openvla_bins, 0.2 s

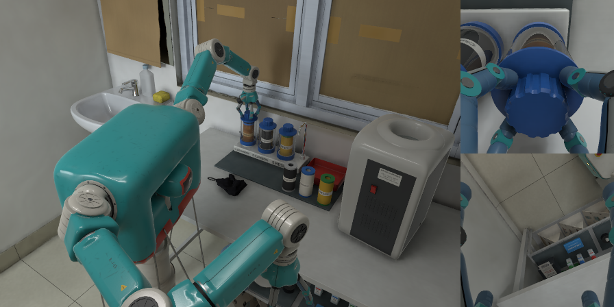R 102 309 810, 0 84 54, 33 -51 79, 126, tips 0 -73 123, 72 0 123, 0 72 123, -72 0 123. L 92 -188 1794, 2 84 54, -98 12 -14, 49, tips 0 33 123, 30 0 122, 0 -29 123, -33 0 123. Base. Camera 1020, 0 -84 -54

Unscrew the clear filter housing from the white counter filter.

128 128 128 128 128 128 255 128 128 128 128 128 128 128 128 128 128 128 128 128 128 128 128 140 137 120 128 128 128 132 128 129 128 124 128 128 128 128 128 128 128
